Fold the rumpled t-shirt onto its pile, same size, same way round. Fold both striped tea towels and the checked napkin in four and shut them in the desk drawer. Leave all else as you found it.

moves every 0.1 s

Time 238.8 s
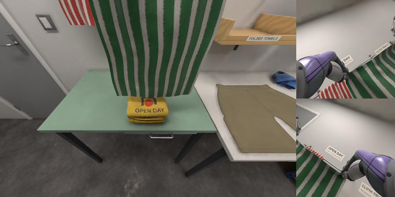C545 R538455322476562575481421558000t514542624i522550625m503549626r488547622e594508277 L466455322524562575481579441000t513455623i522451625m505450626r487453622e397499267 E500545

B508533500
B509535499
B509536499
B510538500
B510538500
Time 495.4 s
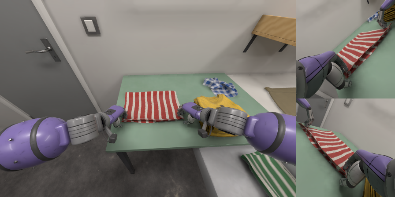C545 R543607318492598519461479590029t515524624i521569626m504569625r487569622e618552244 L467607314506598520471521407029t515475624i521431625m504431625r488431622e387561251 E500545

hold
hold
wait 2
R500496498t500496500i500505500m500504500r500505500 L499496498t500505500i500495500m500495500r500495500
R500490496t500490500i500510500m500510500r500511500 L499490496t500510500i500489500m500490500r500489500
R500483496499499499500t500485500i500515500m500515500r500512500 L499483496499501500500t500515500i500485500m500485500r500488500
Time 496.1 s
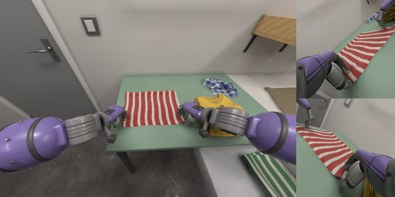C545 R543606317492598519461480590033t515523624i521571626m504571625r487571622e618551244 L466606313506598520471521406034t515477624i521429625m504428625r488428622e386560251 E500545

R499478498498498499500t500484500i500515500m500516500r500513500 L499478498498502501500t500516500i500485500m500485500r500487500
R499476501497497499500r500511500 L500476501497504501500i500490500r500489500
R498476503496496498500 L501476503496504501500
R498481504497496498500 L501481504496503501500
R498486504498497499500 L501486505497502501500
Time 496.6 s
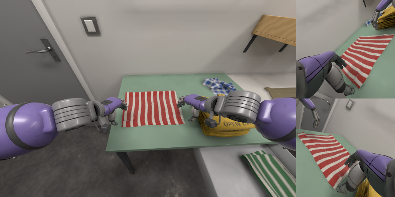C545 R542594318494599514456485588068t515505624i521588626m504589625r487589622e618547246 L466594313505599514466515407068t515495624i521412625m504412625r488411622e385555254 E500545

R499493502 L501493503
L501497501500501500500
hold
hold
R497499500499497500500 L501499507499503500500
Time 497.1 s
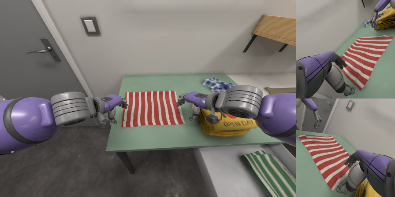C545 R542592318494599513455486588068t515505624i521588626m504589625r487589622e618547247 L467592314505599513464514408069t515495624i521412625m504412625r488411622e386554255 E500545

R493497500499494499500 L502497514499507501500e501493507
R489495501499490499500 L503495523499511501500
R486495501498487498500 L505495529498514501500
R485495501497485498500e494497515 L508494532498516502500
R484495501498485498500 L510495530498516502500
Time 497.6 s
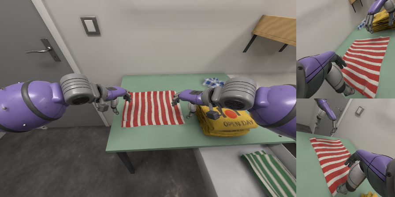C545 R536590318494599508438490578068t515505624i521588626m504589625r487589622e616546253 L469590326505599509446510417069t515495624i521412625m504412625r488411622e389551262 E500545

R483495500498486499500 L512496528498515501500
R482497500498486499500 L513497527498515501500
R482498501498485498500 L514498526498515502500
R482500501498485498500 L515499524499516502500
R481500501499485498500 L517500523499516501500
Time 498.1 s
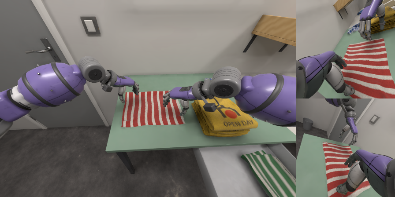C545 R527589318496600503419495559068t515505624i521588626m504589625r487589622e610547262 L476589340504600503424505435069t515495624i521412625m504412625r488411622e400550275 E500545

R480500500499485499500 L518500523499516501500
R480501500499485499500 L520501522500515501500
R480501501499484499500 L523501521501515501500
R478502501500484499500 L526503520500516502500
R478503501500484499500 L527503521500516502500
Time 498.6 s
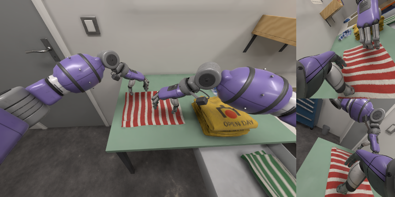C545 R517589318498600501407497536068t515505624i521588626m504589625r487589622e602549271 L486589350503600501410503457069t515495624i521412625m504412625r488411622e417550287 E500545

R477503501500484499500e479501520 L529503520500516502500
R478503502499485498500 L529504518500515501500
R481503501500488499500 L525503514500512501500
R487503500500492499500 L517503509500508501500
R493502500500495500500 L509501504501504501500
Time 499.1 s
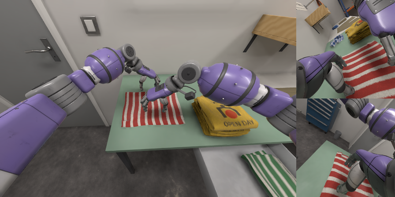C545 R506591319500600500400500510068t515505624i521588626m504589625r487589622e592550280 L501591359500600499401500483069t515495624i521412625m504412625r488411622e441546295 E500545

R497501500500498500500 L503501502
hold
R500500500 L500501500500500500500
hold
L499500500
R499500500 L498500500 B500500499
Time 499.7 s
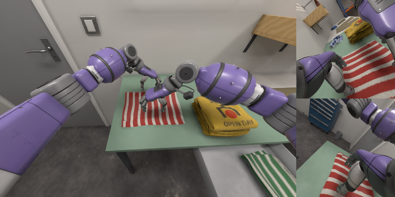C545 R505591319500600500400500508068t515505624i521588626m504589625r487589622e591551280 L502591360500600500401500484069t515495624i521412625m504412625r488411622e442546295 E500545

R497500500 L495500500 B501500497
R495500500500499500500 L493500499500499500500 B501500494
R493500500500498500500 L490500500500498500500 B501500491
R491500499500497500500 L488500499500497500500e486499498 B500501489
R489500499500497500500 L486500499500497500500 B501501486
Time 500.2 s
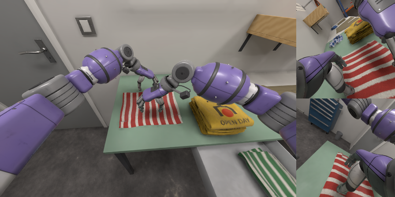C545 R501591319500600500400500505068t515505624i521588626m504589625r487589622e588551282 L497591359500600500402500481069t515495624i521412625m504412625r488411622e437547294 E500545

R487500499500497500500 L483500499500497500500 B501501485
R487500500500497500500 L481501499499497500500 B501500483
R485500499500496500500 L479500498500496500500 B501500481
R484500498500496500500 L478499497500496500500 B501501479
R482500497500496500500 L476500496500495500500 B501501478
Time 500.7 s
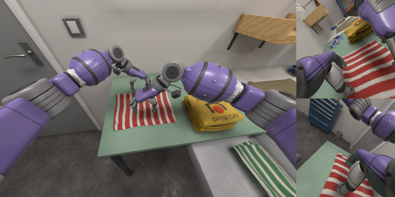C545 R494591318500600500400500498068t515505624i521588626m504589625r487589622e582552286 L486591358500600500403500475069t515495624i521412625m504412625r488411622e427548291 E500545

R481500498500495500500 L475500496500495500500 B502501477
R481500498500495500500 L474500496500495500500 B502501476
R482500497500495500500 L475500496500496500500 B502501476
R481500496500495500500 L474500495500495500500e477499490 B501501476
R481500496500495500500e485497507 L475500494500495500500e478498489 B501501477
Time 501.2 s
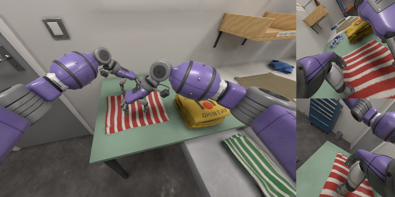C545 R484591316500600500401500489068t515505624i521588626m504589625r487589622e573552290 L473591356500600500406500466069t515495624i521412625m504412625r488411622e415549286 E500545

R482500496500496500500 L475500493499495500500e479499488 B502501476
R482499496500496500500 L476500493499496500500 B502501477
R483501496500496500500 L478501494500496500500 B501501478
R484500495500496500500 L478500494500496500500 B501500479
R486500495501496500500 L479499493500496500500 B501500480
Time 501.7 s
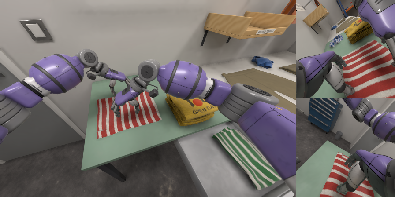C545 R475591314500600500402500482068t515505624i521588626m504589625r487589622e565551293 L460591352500600500409500458069t515495624i521412625m504412625r488411622e405549279 E500545

R487500496500496500500 L483500494500497500500 B501501483
R488500496500497500500 L485501495500497500500 B501501485
R489500496500497500500 L485500496500497500500 B501501486
R492500497 L488500496500498500500 B501500488
R494500498500498500500 L492500496500498500500 B501500491
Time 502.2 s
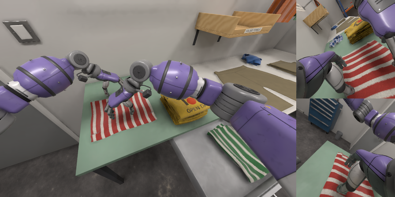C545 R469591312500600500403500477068t515505624i521588626m504589625r487589622e559552293 L453591350500600500411500454069t515495624i521412625m504412625r488411622e399549275 E500545

R495500498 L494500497 B501500493
L496500499
R499500500 L498500500 B500500498
hold
R500500500
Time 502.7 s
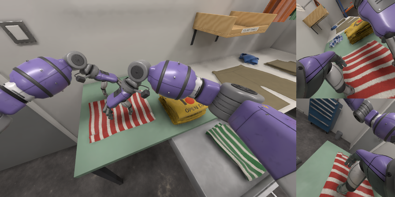C545 R468591312500600500403500476068t515505624i521588626m504589625r487589622e558552293 L452591349500600500412500453069t515495624i521412625m504412625r488411622e398549274 E500545

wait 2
R499503501 L500503502500501500500
R499507501500499500500 L499507504500502500500
R498512501500498500500 L499512507500503500500
R498514502500497501500 L499515509500503499500
R498517502500497501500 L499517508500504499500
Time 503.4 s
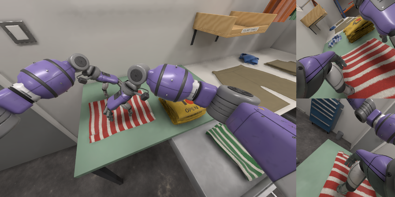C545 R467595312500600500404500474068t515505624i521588626m504589625r487589622e557554293 L451595351500600500410500456069t515495624i521412625m504412625r488411622e401551276 E500545

R498517502500497501500 L498517506501504499500
R499518501500497500500 L499518504501504500500
R499518500500498500500 L499519503500503500500
R500519500 L500518501500502500500
R500519500 L500518500
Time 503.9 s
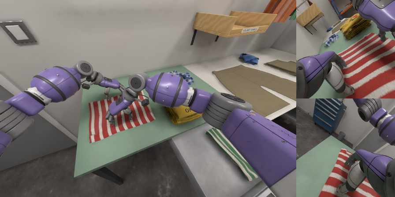C545 R467605313499600500405499469068t515505624i521588626m504589625r487589622e555559291 L451605354501600500407501462069t515495624i521412625m504412625r488411622e405555278 E500545

R500515500 L500514500
R500510500 L500510500
R500505500 L500507500
R500503500
Ri500501500 Lr499501499
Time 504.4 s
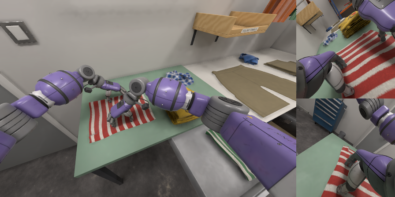C545 R467609313499600500405499469068t515505624i521588626m504589625r487589622e554561291 L451609354501600501407501462069t515496624i521412625m504412625r488410622e406557278 E500545

Lt500499500
Rt500501500
hold
Rt500506500i500497499m500495500r500496500 Lt500494500i500504500m500504500r500506501
Ri500496500 Lm500505500
Rt500507500i500495500r500496500 Li500505500
Ri500494500m500495500r500495500 L499504500t500494500i500505500m500505500r500505500
Rt500506500m500495500 Lt500493500i500505500m500505500r500505500
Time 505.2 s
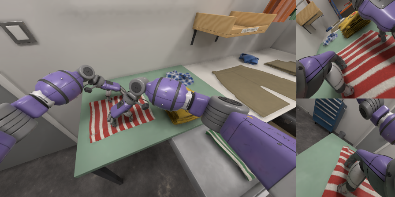C545 R467609313499600500405499469062t515508624i521584625m504585625r487584622e554561291 L451609354501600501407501462063t515494624i521416625m504417625r487416622e406557278 E500545

Rt500506500i500495500m500495500r500495500 Li500505500m500505500r500505500
Rt500506500i500495500m500495500r500495500 L499504500500500499500i500505500m500505500r500505500
Ri500495500m500495500r500495500 Lt501493500i500505500m500505500r500505500
R500503500499500501500t500506500i500495500m500495500r500495500 Li500505500m500505500r500505500
Ri500495500m500495500r500494500 Li500505500m500505500r500505500
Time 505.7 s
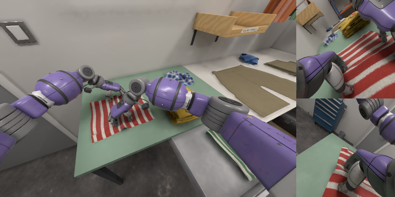C545 R467609313499600500405499469052t515511624i521578625m504578625r487577622e555561291 L451609354502600501407502462052t515491624i521423625m504424625r488423622e406557278 E500545

R501504501i500495500m500495500r500494499 Lt500493500i500505500m500505500r500505500
Rt500506500i500495500m500495500r500494499 Li500505500m500505500r500505500
Ri500495500m500495500r500494500 Li500505500m500505500r500506500
Rt500506500i500495500m500495500 L499504500500500499500t500494500i500506500m500505500r500506500
Ri500495500m500495500r500495500 Lt500493501i500506500m500505501r500506500
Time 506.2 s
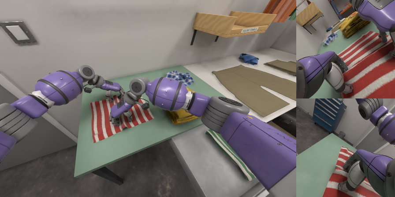C545 R467609313499600500405499469044t515512624i521572625m504571625r487568622e555561291 L451609354502600501407502462043t515488624i521428626m504431625r488429622e406557278 E500545

Rt500506500i500495500m500495500r500495500 Li500506499m500505500r500506500
Rt500507500i500495500m500495500r500495500 L500504500500500499500t500493500i500506500m500505500r500506500
R500504500i500494500m500495500r500495500 Lt500492500i500505500m500506500r500506500
R500504500499500501500t501507500i500494500m500495500r500495500 Lt500497500i500504500m500505500r500506499
R500504500499500502500t501507500i500494500m500495500r500495500 L500505501500500498500i500506500m500505500r500506499
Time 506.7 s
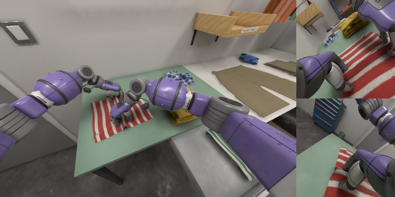C545 R467609313498600499405498469032t514516624i521565626m504563625r487560622e555562291 L451609354502600501407502462032t515485625i521438625m504440626r488439622e406557278 E500545

R501504500t501507500i500493499m500495500r500495500 Lm500506500r500506500
Rt501504500i500493499m500495500r500494500 L500505500501500498500i500505500m500505500r500505500
R500504500499499502500t501502500i500494500m500495500r500494500 Li500506500m500506500r500505500
Ri500495500m500495500r500494500 Li500506500m500506500r500506500
R500505500499500502500i500495500m500495500r500494500 Li500506500m500506500r500505500
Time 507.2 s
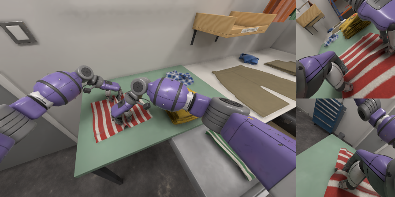C545 R467609313496600499405496469024t514517624i521557626m504556625r487552622e555562290 L451609354504600502408504462025t515486625i521445626m504447626r488446622e406557277 E500545

Ri500494500m500495500 Li500506499m500505499r500506500
Ri500495500m500494500 Lt500492500i500505499m500501500r500505499
R500505500i500494499m500494500 Lt501480497i500507497m501504498
Rt501516498i500493497m500497498 Lt502466492i499513494m501507496
Rt503530493i499486494m501494496 Lt504457485i498519490m501511494
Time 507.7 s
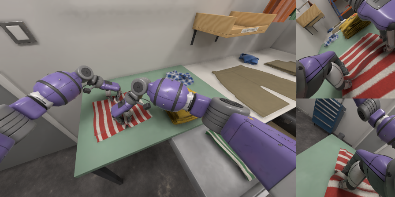C545 R467609313496600499405496469017t514517624i521549625m504548626r487547622e555562290 L451609354504600502408504462010t515479624i521454624m504453625r488452622e406558277 E500545

Rt504542487i498482491m501491494 Lt503466487
Rt504535487m501491495
Rt504534487i495484492m501490496 Lt503469487i497518490
Rt506534486i497483491 Lt503468487
Rt507534486
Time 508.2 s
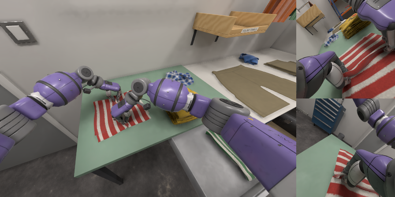C545 R466609313495600499405495469000t512531623i521544623m504546624r487547622e555563290 L451609354504600502408505462000t515470623i521454624m505455624r488453621e405558277 E500545

Rm501491495
R502503500 L500503501
R501499500 L500499501
R501494500500500499500 L500494501t503468487
R500487500500500498500t507534485e501488505 L500486500499500501500
R500480500 L500480500
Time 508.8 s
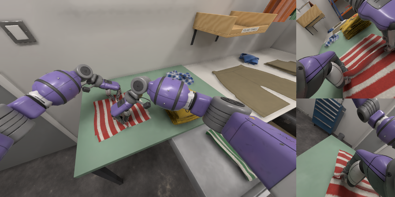C545 R467606313496600499405496469000t512531623i521545624m503546625r487547622e556560290 L451606354504600502408504462000t516469623i521454624m505455625r488453621e405556277 E500545

R500478500501500498500 L501478500499500502500
R500479500 L500479500e497487503
R500479500500500498500 L500479500499500501500e497486503
R500481500500500498500 L500482500499500501500t503468486
R499484500 L501485500
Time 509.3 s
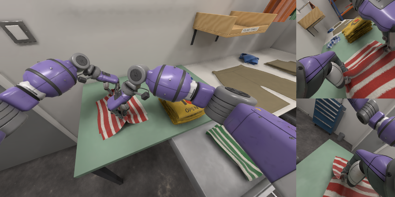C545 R467596313499600499405499469000t512531623i521545624m503546625r487547622e556554293 L451596354501600500407501462000t516469623i521453624m505455625r488453621e404550278 E500545

R500489500 L501489500500500501500
R500495500 L500495500
hold
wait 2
L500500500
R500498500 L500498500
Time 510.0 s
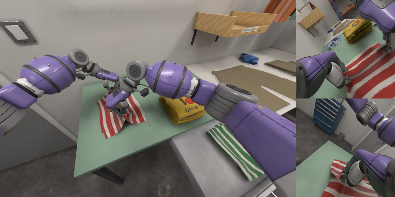C545 R467592313500600500405500469000t512531623i521545624m503546625r487547622e555552294 L451592354500600500407500462000t516469623i521453624m505455625r488453621e404549279 E500545

R500493500 L500493500
R500486499 L500486500
R500479499 L500479499
R501474500 L500475499
R501473500 L500472499
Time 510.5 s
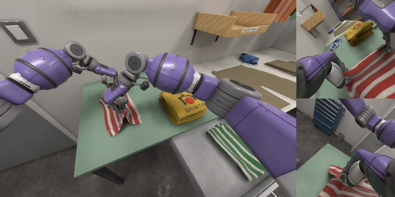C545 R467584313500600500405500469000t512531623i521545624m503546625r487547622e555548295 L451584354500600500407500462000t516469623i521453624m505455625r488453621e403546279 E500545

R500472500 L501472499
R500472499e500482503 L501471499
R500472499 L501472499
R501471499 L500471499
R500474499 L500474499
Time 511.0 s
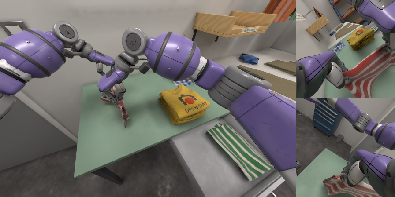C545 R467569312500600500405500469000t512531623i521545624m503546625r487547622e555540296 L451569353500600500407500462000t516469623i521453624m505455625r488453621e403540281 E500545

R500479500 L500479500
R500485500 L501485500
hold
R500498500 L500498500
hold
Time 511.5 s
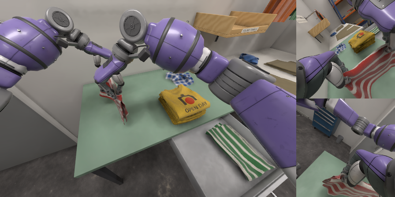C545 R467562312500600500405500469000t512531623i521545624m503546625r487547622e554537297 L451562353500600500407500462000t516469623i521453624m505455625r488453621e404537281 E500545

hold
hold
hold
hold
hold
